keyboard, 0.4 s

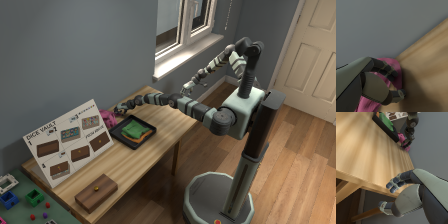R 223 1157 1682, -13 99 -8, -90 -15 -40, 29, tips 12 18 104, 20 60 105, 5 60 105, -8 34 56. L -238 1177 1448, -25 97 4, 95 25 -17, 28, tips 12 -19 104, 20 -60 105, 5 -58 105, -8 -34 55. Base. Camera 1194, 5 62 79, 100 -8 0

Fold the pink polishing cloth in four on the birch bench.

L> a5 f1 w1 x27 thumb 2 -14 -4 index -1 8 -1 middle -1 7 -2 ring 0 0 -2
